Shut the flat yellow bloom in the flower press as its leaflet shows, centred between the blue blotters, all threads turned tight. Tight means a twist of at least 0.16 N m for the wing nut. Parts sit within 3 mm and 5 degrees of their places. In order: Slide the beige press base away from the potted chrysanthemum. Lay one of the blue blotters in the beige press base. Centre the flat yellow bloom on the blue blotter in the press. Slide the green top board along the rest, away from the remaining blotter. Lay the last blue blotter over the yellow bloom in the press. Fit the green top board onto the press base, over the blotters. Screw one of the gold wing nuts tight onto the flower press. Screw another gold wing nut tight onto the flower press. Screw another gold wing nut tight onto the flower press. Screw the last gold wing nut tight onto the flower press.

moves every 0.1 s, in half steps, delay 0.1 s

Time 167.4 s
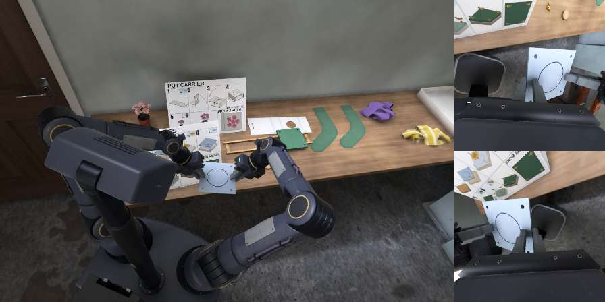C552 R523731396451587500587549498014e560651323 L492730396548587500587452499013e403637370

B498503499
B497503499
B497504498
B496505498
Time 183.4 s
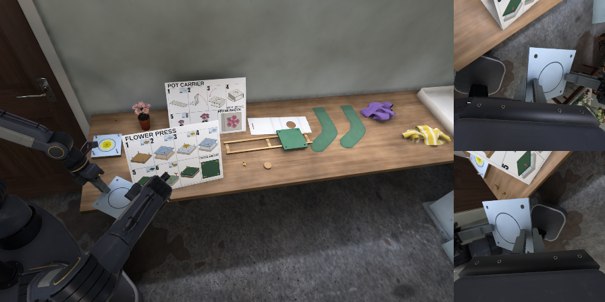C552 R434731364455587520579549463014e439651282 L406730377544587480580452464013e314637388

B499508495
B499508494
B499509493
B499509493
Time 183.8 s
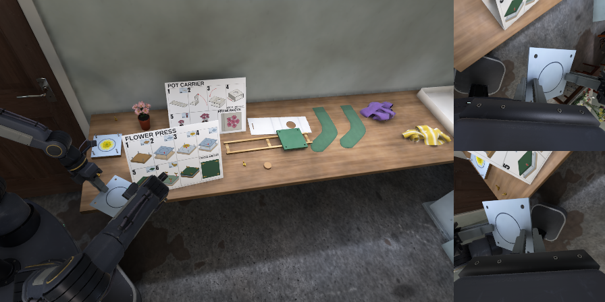C552 R432730364456587521578549462014e436651283 L404730378544587480579452463013e312637391

B499509492
B499510492
B499511492
B499511492
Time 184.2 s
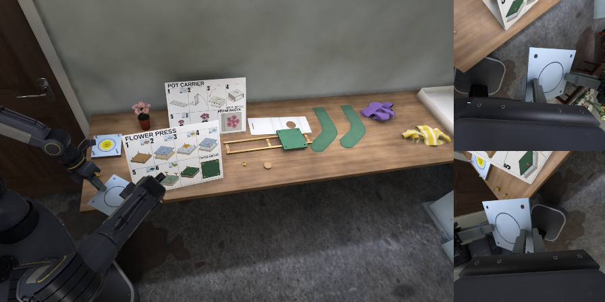C552 R430730365456587522577549460014e432651283 L402730379543587479578452461013e311637394

B499511492
B499510492
B499510492
B499510492
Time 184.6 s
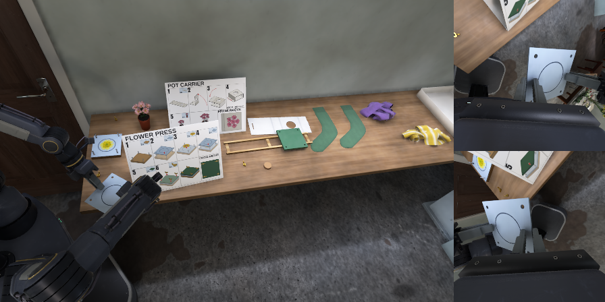C552 R427730366457587523576549458014e427651284 L400730380543587477577452459013e309637398

B499510493
B499510493
B499509493
B500508493
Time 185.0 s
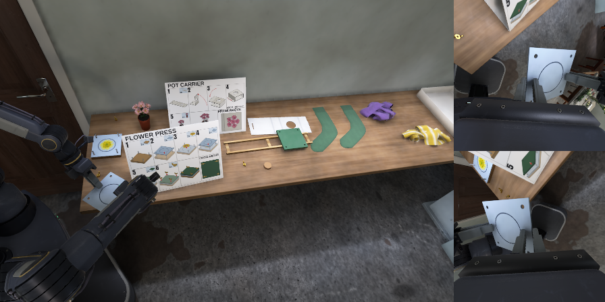C552 R425730366457587524575549456014e423651285 L398730382542587476576452457013e307637401

B500508494
B499507495
B499506495
B499506496
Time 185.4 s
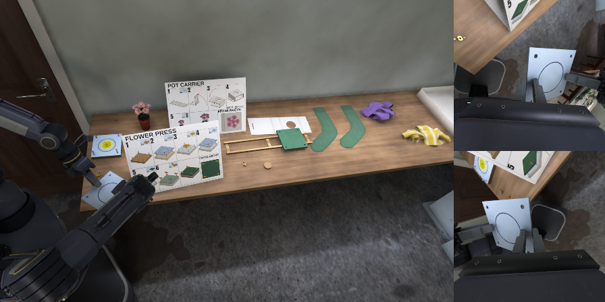C552 R423730367458587525575549455014e420651285 L397730383542587476575452456013e306637404

B500505496
B500504497
B500503498
hold
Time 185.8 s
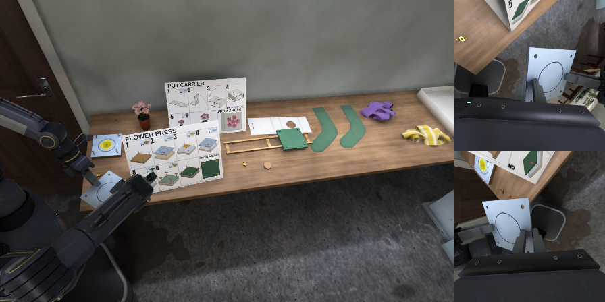C552 R422730367458587525574549454014e418651286 L396730383542587475575452455013e306637406

hold
B500501499
B499502498
B499504497
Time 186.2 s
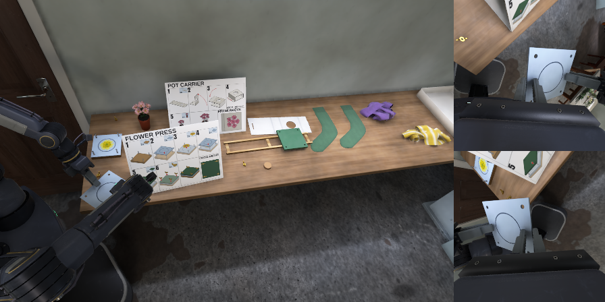C552 R422730367458587525574549454014e417651286 L396730383542587475575452455013e306637406

B499505496
B500507495
B500508494
B499508493
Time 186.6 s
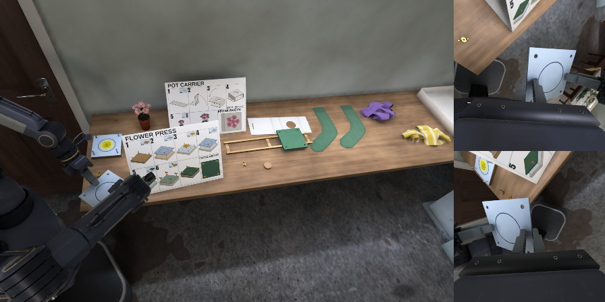C552 R421730368458587526573549453014e415651286 L395730384541587475574452454013e305637408

B499509493
B499510493
B499510492
B499510492
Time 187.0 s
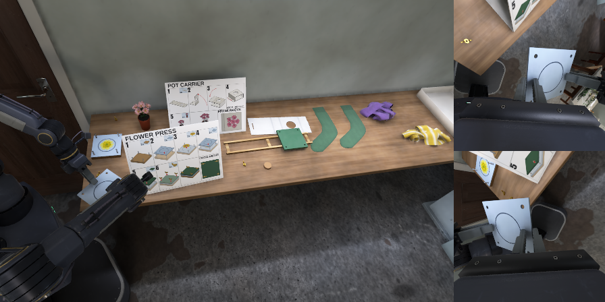C552 R419730369459587527572549452014e411651287 L393730386541587474573452452013e304637411

B499510493
B499509494
B499508494
B499506495
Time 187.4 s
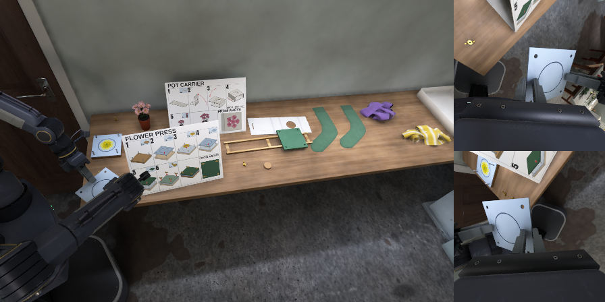C552 R416730370459587528571549450014e407651288 L391730387540587473572451451013e302637414

B500505496
B500503497
hold
hold
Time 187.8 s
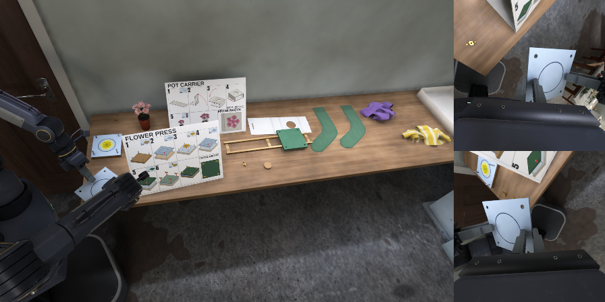C552 R416730370460587528571549449014e405651289 L390730388540587472572451450013e302637416

hold
hold
hold
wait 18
R489504514500502500500 L497504512498504499500
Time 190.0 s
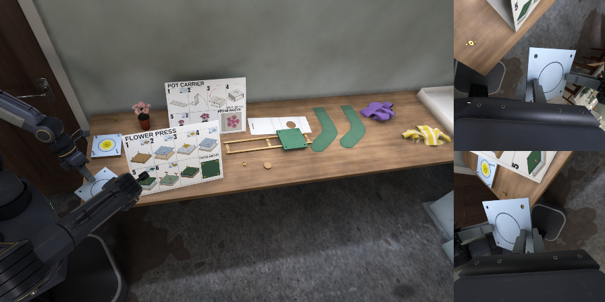C552 R416730370460587528571549449014e405651289 L390730388540587472572452450013e302637416

R482510529500506500500 L490512530498508499500
R471522548502512501500 L484524554501514498500
R459532567502518501500 L478534579501518498500
R449538579500522500500 L471540593500520500500
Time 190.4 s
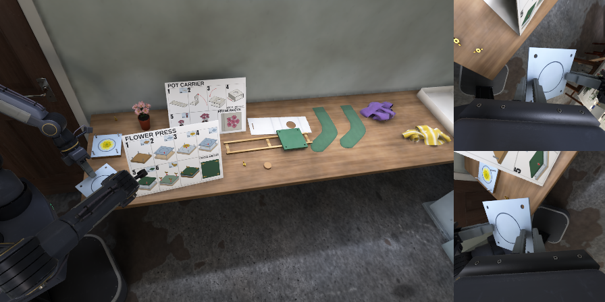C552 R412734377462587531567549445014e407651291 L388734397538587469567451444013e302638419

R441540584500522500500 L468542598500522500500
R439540584500522500500 L465544599501524498500
R435542586500522500500 L463544598501524498500
R434542588502524501500 L463546598501524498500
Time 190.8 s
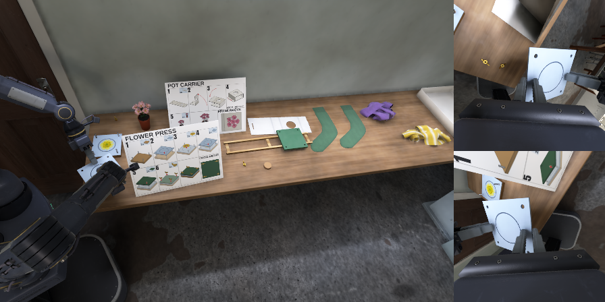C552 R401744395468587537557549433014e411653303 L381744418532587463557451434013e303642427

R436542588502524501500 L466544597501524498500
R441542588502522501500 L470544595500522500500
R441542591502522501500 L471546596500522500500
R445542596502524501500 L477546599501524498497
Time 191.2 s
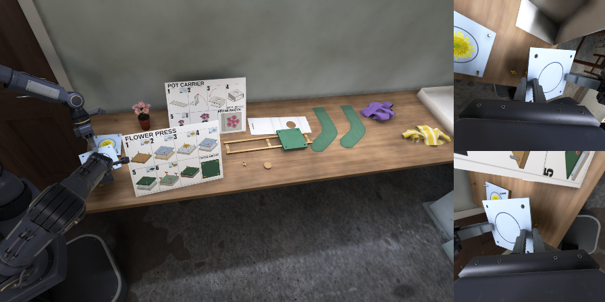C552 R389753413475587542544549424014e410654324 L374753440525587458544451425013e306648438

R452542597502524501500 L483546601501524498500
R460540598503522499500 L491546599500524500500
R467542600503524499500 L497546600500524500500
R475540601502524501500 L505544599501522498500
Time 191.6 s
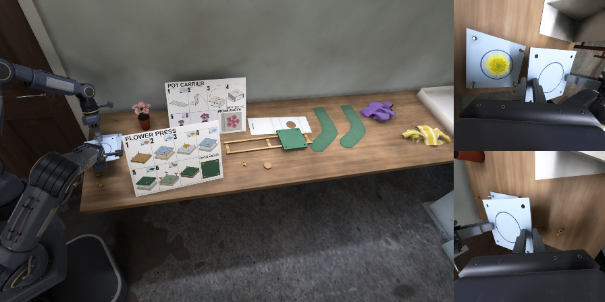C552 R380763434483587546529549418013e400657348 L370764464516587454529451418013e312661451

R482538598502522501497e449546586 L510542595501522498500
R487532590503520499500e455548573 L514538585500520500500
R492524571503516499500 L515530565500514500500
R495514544503510499500 L511518538500508500500
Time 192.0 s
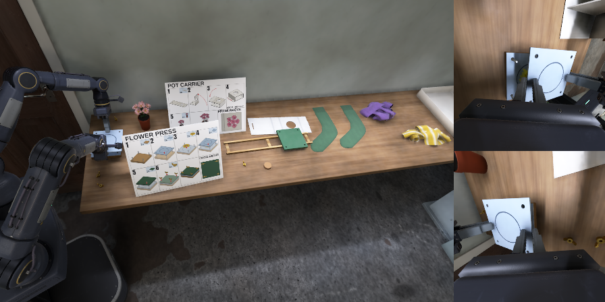C552 R377772454491588547515548414013e388666367 L372772484509587452515451414012e321679461

R498504522503504499500 L507506514501504498500
R498498511
L500498496
hold
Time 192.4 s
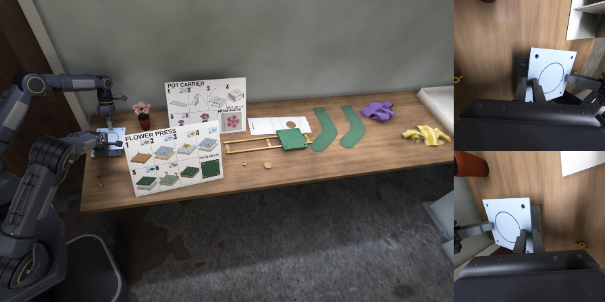C552 R377773458493587548512548413013e385669371 L373774489508587452512451414012e324686464

L502500494
hold
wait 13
R496496502 L498498492
R493498503 L495500492
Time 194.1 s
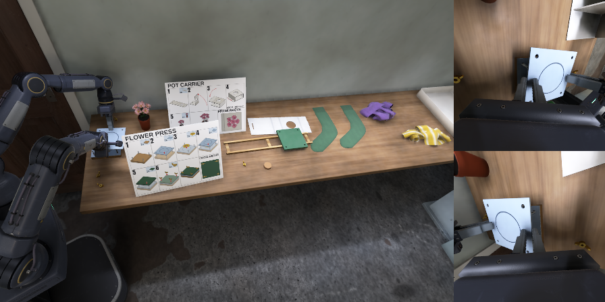C552 R377773458493587548512549413013e385669371 L374774489508587452512451414012e324686464

R492498502502498501500 L493500493
R490500501 L491502492499498502500
R490500501503496499500 L489502491
R489500502 L489502491498498499500
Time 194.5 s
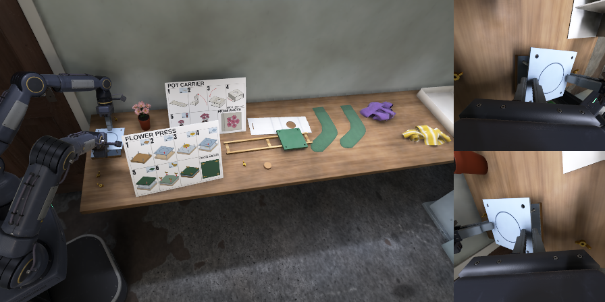C552 R375774458492587548513549414013e384669372 L372775489508587452513451414012e323685464

R489500502 L491502492498496499500
R490502501502498501500 L491504492
R490502501 L492502490500498500500
R490500501502496501500 L489502491500498500500
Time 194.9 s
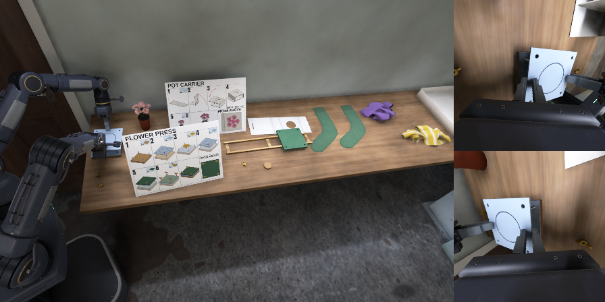C552 R373775458491587548514549414012e384670372 L370776489509587452515451414012e321685464

R489500502 L489502491
R489500502 L489502491499498502500
R489500502501498498500 L491502492
R492502502 L494504491498498499500
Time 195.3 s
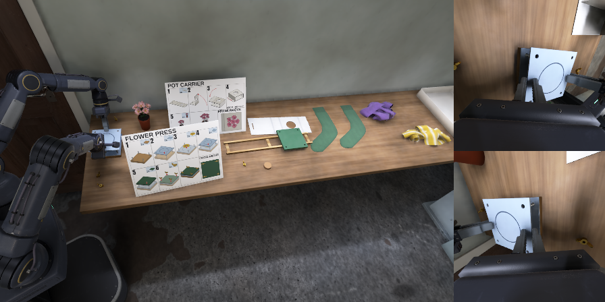C552 R372776457490587548516549414012e384670373 L367777488509588453516452414012e320683464

R494506501 L495508492
R496506502502498501500 L498510492
R499508502 L501510491
R499508502 L501510491
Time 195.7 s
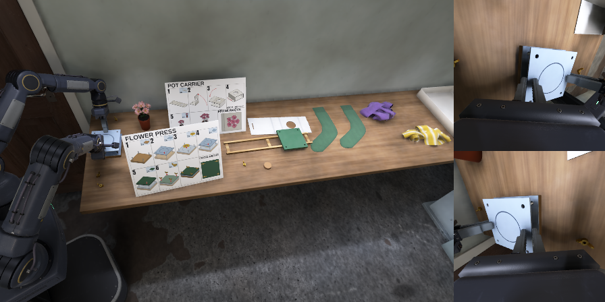C552 R371778457490587547517548414012e383671374 L366779488510587452517451414012e319684465

R498508503503500499500 L501508491
R498508503 L500508493
R498506503 L501510491
R499506502 L501510491
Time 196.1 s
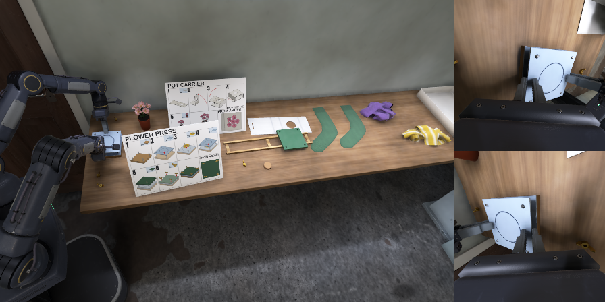C552 R371781457490587548517549414012e383673375 L366781488510587452517451414012e320685465

R499506502 L501510491
R498508503 L501510491
R500504504
L503502492
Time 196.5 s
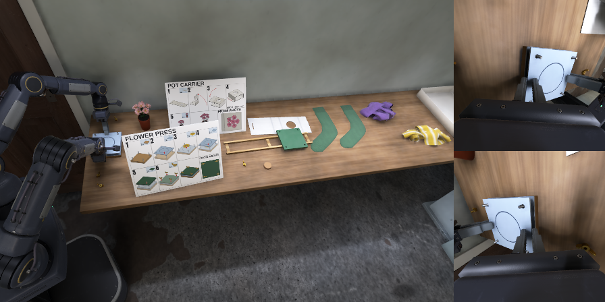C552 R371783457490587548517549414012e383674376 L366784488510587453517451414012e320687466

hold
L501498491
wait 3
R499496502
hold
hold
R498496503
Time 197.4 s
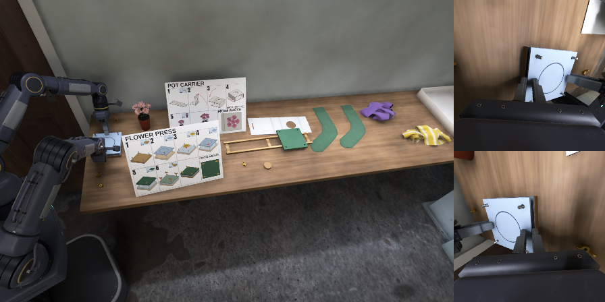C552 R371783457490587548517549414012e383675376 L366784488510587453517451414012e320687466

hold
R498496503502500501509 L501498491500500500509
hold
R499496502
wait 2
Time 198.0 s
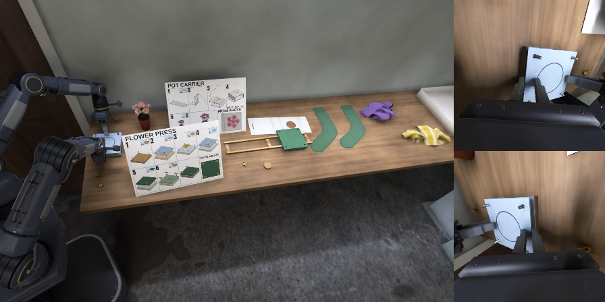C552 R371783458490587548516549414018e384675376 L366784488510588453517452414021e320687466

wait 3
L498498499
R500496496 L499498502
R501496491 L499498502
R501492487 L498490503
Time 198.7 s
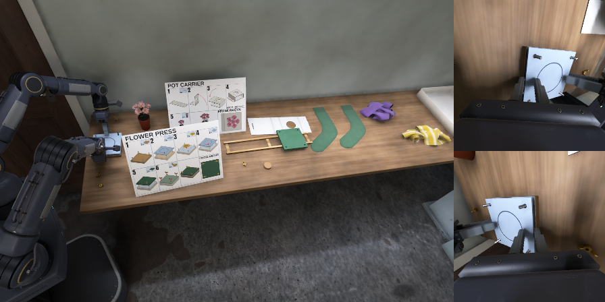C552 R371783458489587548516549415021e384675376 L366784488510587452517451414021e320687466

R502486482 L498480503500500500511
R505472474 L501466498500498500500
R506458466500498500511 L503450488
R510448452500494500500 L509438468500494500500
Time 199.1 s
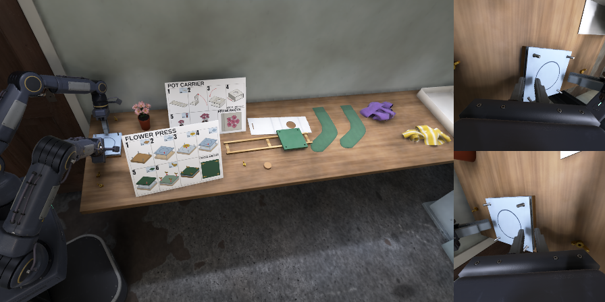C552 R371780454489587548516549415021e384671373 L366780489510587452517451414021e319685465

R515442433498490499500 L515430448500490500500
R523440420498488499500 L518426431502488501500
R530440412498486499500 L523426420502486501500
R540448409500484500500 L526432412500484500500
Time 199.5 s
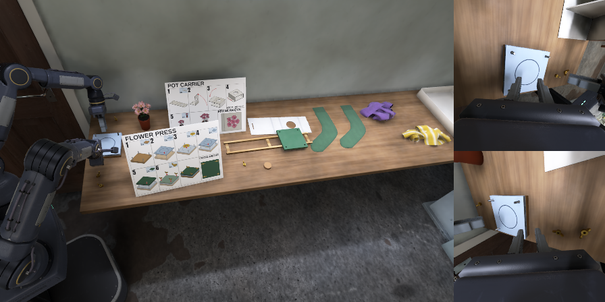C552 R375767441487587547522549416031e391660359 L369766479513588454523452415032e316671458

R547454409500484500500 L525436409500484500500
R557462411498484499500 L527442406500486500500
R567470415498484499500e566502397 L527446403500486500500
R575482420499484502500e566514402 L528452401499486502500
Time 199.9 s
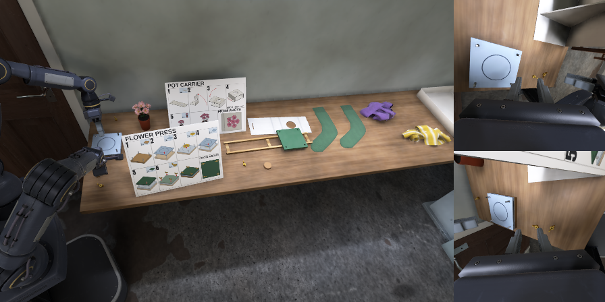C552 R385757422482588545533548419032e403653337 L375752459518588456533452418032e312656447

R582490424499486502500e556520410 L528456397497486501500
R587500428500486500500e548526419 L529460395498484499500
R590508434500484500500 L528464397498484499500
R591516440502484501500 L528468397498486499500
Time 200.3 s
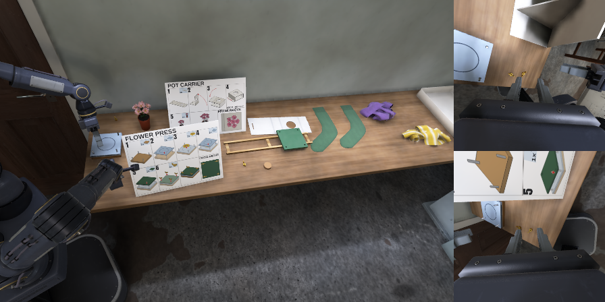C552 R403755405477588543541548423032e415657317 L382742437523588458542452423032e308647436

R596524443502484501500 L531472394498486499500
R593528448500486500500 L532474395498484499500
R595532449500486500500 L532474395498484499500
R592534453503484499500 L531474396498486499500
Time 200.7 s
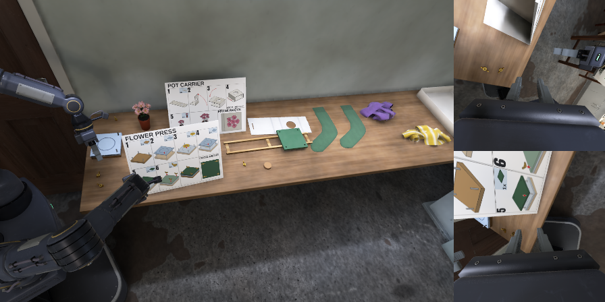C552 R424760393471587540550549429032e424666306 L389736414528587460551451429032e307642428

R594536454503484499500 L534474396498486499500
R578532460500488500500 L529478411498486499500
R561528468500490500500 L522480429498490499500
R540518478501492498500 L516484453498494499500
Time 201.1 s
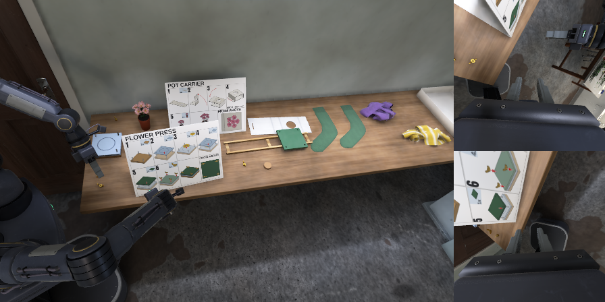C552 R444767383467586538557551435032e431677301 L396731392533587463558451435032e310640421

R521508490 L508492477498496499500
R507502497 L500498493
L497498498
R497498501500500500500
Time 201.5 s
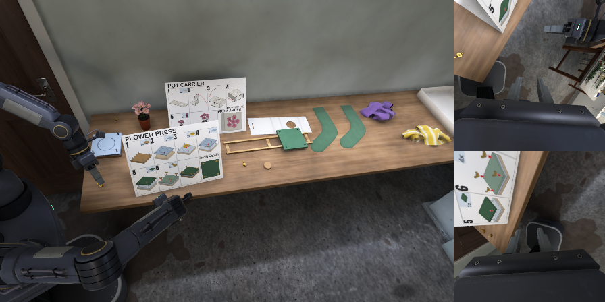C552 R450770380465586537560551438032e433682301 L399729386534587464560450437032e312639419

hold
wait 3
L496500502
hold
hold
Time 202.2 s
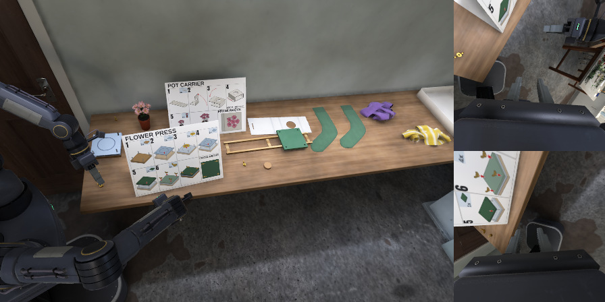C552 R450770380465586537560551438032e433682301 L399729386534586463560450437032e311639419

hold
B501498501
B503493504
B506485509
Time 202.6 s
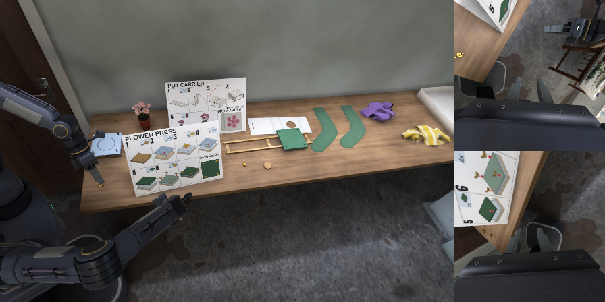C552 R451770380465586537560551438032e433682301 L399729386535586463560450438032e312639419

B510477514
B513470518
B516463522
B518458525
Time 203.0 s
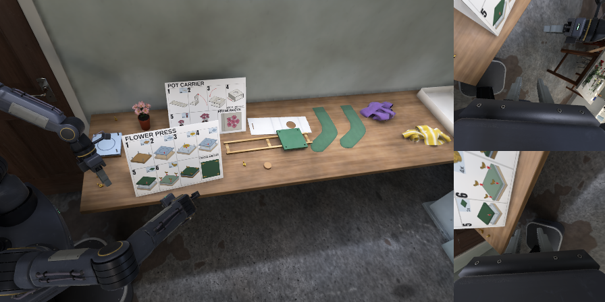C552 R459770380464586535563551441032e443682300 L407729384536586465563450440032e317639414

B520453529
L498498499 B523448532
B525443535
B527440536
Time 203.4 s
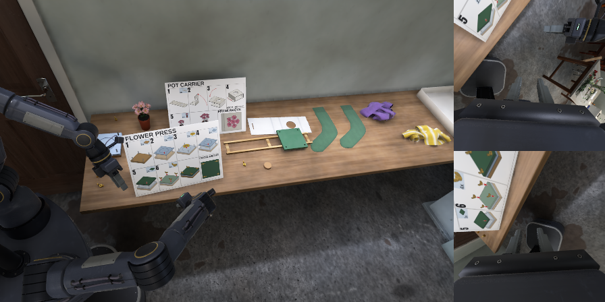C552 R475770381461586532568551447032e466682300 L423729380539586469568450446032e330639402

B527439537
B528437539
B529436539
B529435539
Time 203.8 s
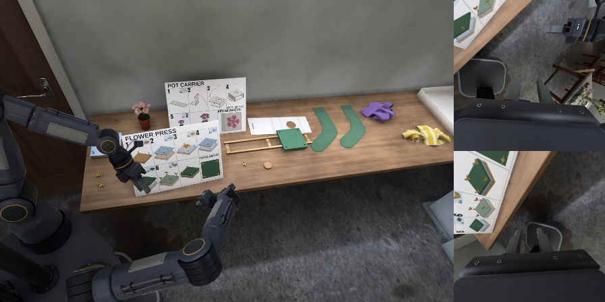C552 R495770385457586527573551455032e495682303 L444729378543586473574450455032e348639389

B528437538
B528439538
B526443535
B523447532
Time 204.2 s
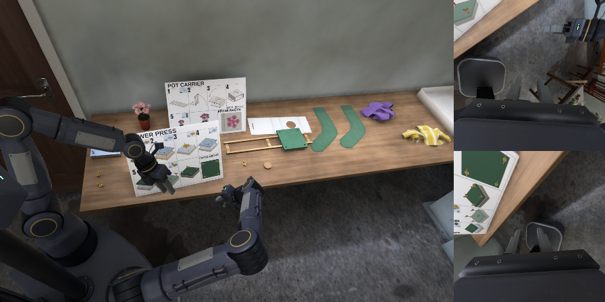C552 R516770391454586522578551464032e525682310 L466729378545587479578450463032e369639378

B522450531
B519456527
B516462523
B514467520
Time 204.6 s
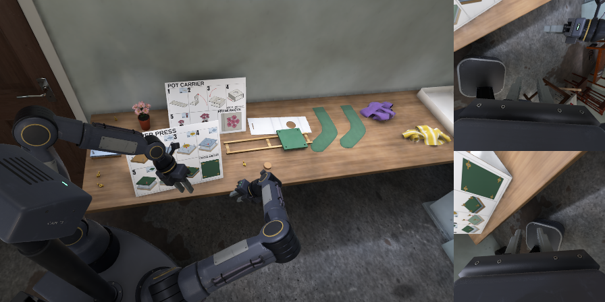C552 R530770397452586518581551471032e547682318 L481729380547587483581450470032e386639371

B511475515
B508482511
B504490506
B502495503
